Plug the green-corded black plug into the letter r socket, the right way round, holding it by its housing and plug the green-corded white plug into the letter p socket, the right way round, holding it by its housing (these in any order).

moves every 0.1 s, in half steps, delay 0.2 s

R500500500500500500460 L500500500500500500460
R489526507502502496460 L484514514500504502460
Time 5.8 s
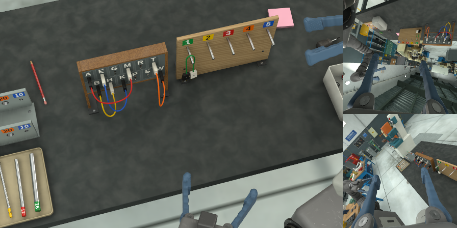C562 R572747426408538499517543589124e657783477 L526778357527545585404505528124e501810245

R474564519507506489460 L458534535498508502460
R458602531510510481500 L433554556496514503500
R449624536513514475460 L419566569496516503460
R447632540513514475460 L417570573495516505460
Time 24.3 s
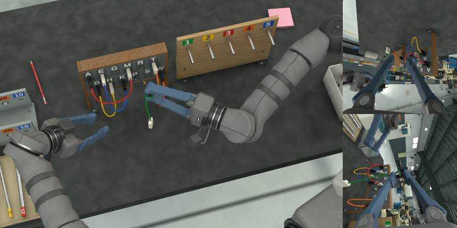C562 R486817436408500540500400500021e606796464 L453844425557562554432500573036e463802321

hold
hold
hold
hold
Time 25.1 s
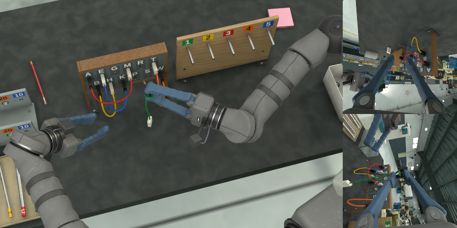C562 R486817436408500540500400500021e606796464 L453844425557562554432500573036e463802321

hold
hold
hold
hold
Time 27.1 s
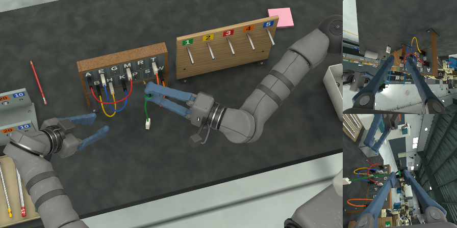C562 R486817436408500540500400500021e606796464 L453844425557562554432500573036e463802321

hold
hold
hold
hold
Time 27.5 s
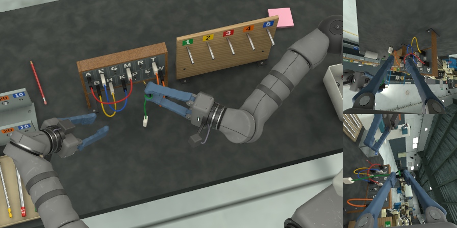C562 R486817436408500540500400500021e606796464 L453844425557562554432500573036e463802321

hold
hold
hold
hold
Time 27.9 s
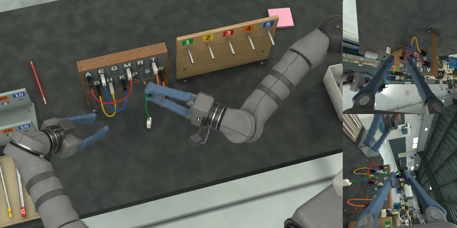C562 R486817436408500540500400500021e606796464 L453844425557562554432500573036e463802321

hold
hold
hold
hold
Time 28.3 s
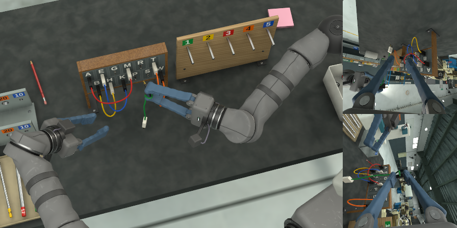C562 R486817436408500540500400500021e606796464 L453844425557562554432500573036e463802321

hold
hold
hold
hold
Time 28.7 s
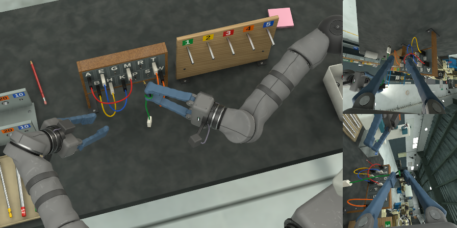C562 R486817436408500540500400500021e606796464 L453844425557562554432500573036e463802321

hold
hold
hold
hold
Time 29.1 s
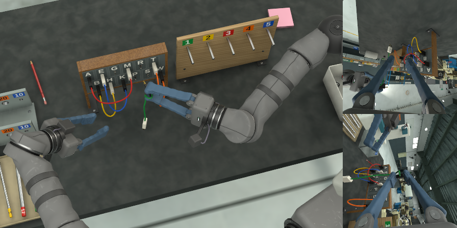C562 R486817436408500540500400500021e606796464 L453844425557562554432500573036e463802321

hold
hold
hold
hold
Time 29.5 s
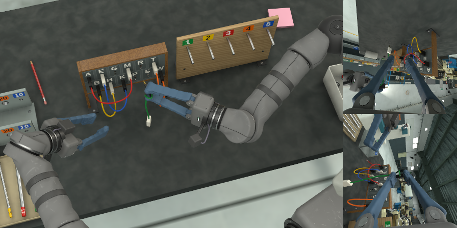C562 R486817436408500540500400500021e606796464 L453844425557562554432500573036e463802321

hold
hold
hold
hold
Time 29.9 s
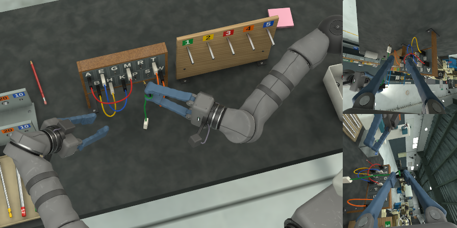C562 R486817436408500540500400500021e606796464 L453844425557562554432500573036e463802321

hold
hold
hold
hold
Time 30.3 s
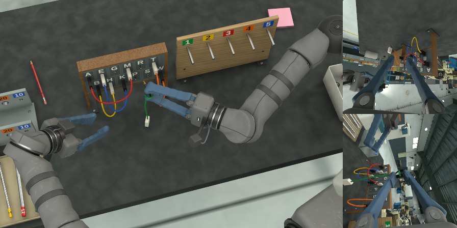C562 R486817436408500540500400500021e606796464 L453844425557562554432500573036e463802321

hold
hold
hold
hold
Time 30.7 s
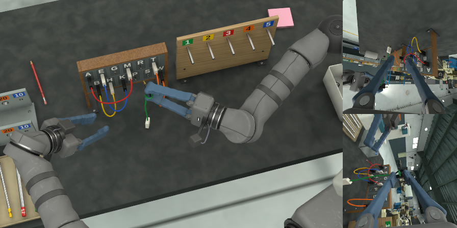C562 R486817436408500540500400500021e606796464 L453844425557562554432500573036e463802321

hold
hold
hold
hold
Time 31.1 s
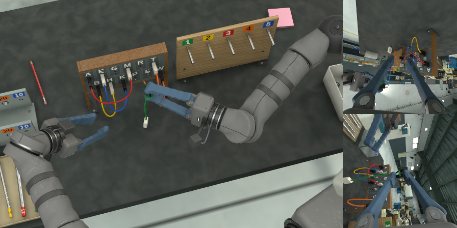C562 R486817436408500540500400500021e606796464 L453844425557562554432500573036e463802321

hold
hold
hold
hold
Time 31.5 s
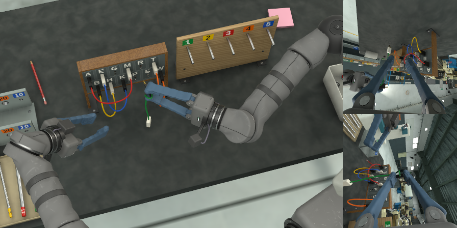C562 R486817436408500540500400500021e606796464 L453844425557562554432500573036e463802321

hold
hold
hold
hold
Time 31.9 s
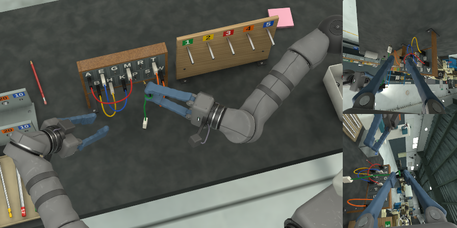C562 R486817436408500540500400500021e606796464 L453844425557562554432500573036e463802321

hold
hold
hold
L528516503500486500500
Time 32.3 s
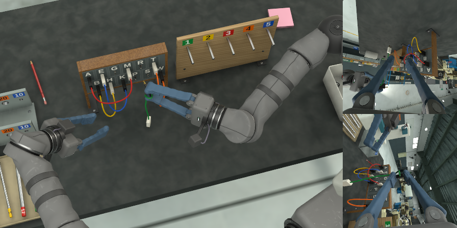C562 R486817436408500540500400500021e606796464 L453844425557562554432500573036e463802321

R500500500500502500500 L558532505500470500500
L584544506500456500500
R500500498500504500500 L594546505502450500500
R500500500500504500500 L598546508502448498500
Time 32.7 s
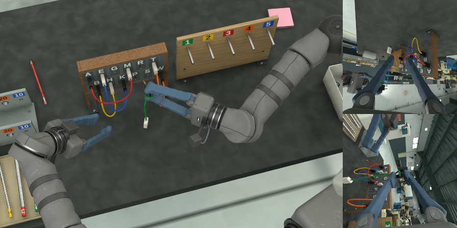C562 R486817436408500540500400500021e606796464 L459848425550563560424500565036e464804312

R500500500500504500500 L596544507502450498500
R500500500500504500500 L589538513502456496500
R500502500500504500500 L580534518502464498500
R500500500500504500500 L566528524504472498500
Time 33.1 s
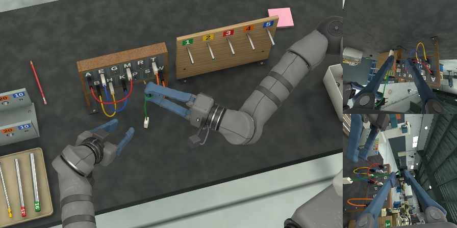C562 R486817436409500542500400500021e605796464 L472855427534563570410500544036e466806299

R500500500500504500500 L555522531502478498500
R500500500500504500500 L540516537502486498500
R500500500500504500500 L531514544e491498541
R500500500500504500500 L521512547
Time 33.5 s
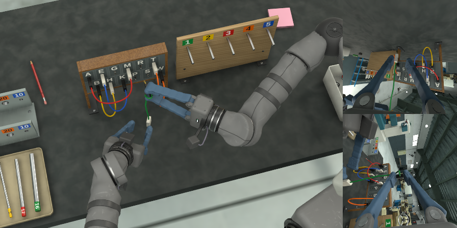C562 R486817436410500544500400500021e604797463 L483860431523562575404500529036e466806300

R500500500500504500500 L517510546
L510508533
hold
hold
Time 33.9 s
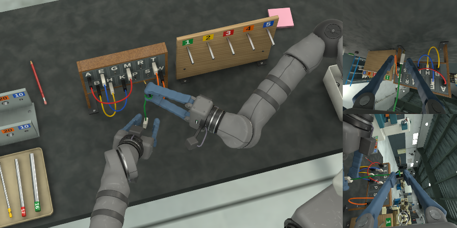C562 R486817436411500546500400500021e603798463 L486862438522562576404500528036e464806307

L502500502500500500464
hold
L500500500
hold
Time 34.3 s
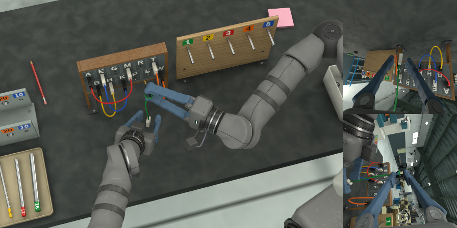C562 R486817436411500546500400500021e603798463 L486862439522562576404500528035e464806308

hold
hold
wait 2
R515508508500504502500 L500500502500514516500
R530516518502508504500 L497502506500530532500
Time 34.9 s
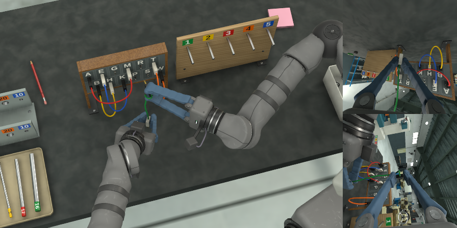C562 R486817436411500546500400500021e603798463 L486862439522562576404500528008e464806308

R543522527503512508500 L497502508501542544500
R547526532503514508500 L497504508500548550500
R545526530503514508500 L497504508500550552500
R543526527503512508500 L497502508500550552500
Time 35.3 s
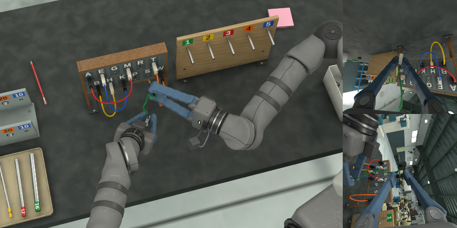C562 R490819439413497549502400499021e605803464 L486862440523565572410485542008e464805311

R537524527503512506500 L497502508500550552500
R533526526503510506500 L497504508500550552500
R525524523502508504500 L495504507500550552500
R520524520502506504500 L497504510500550552500
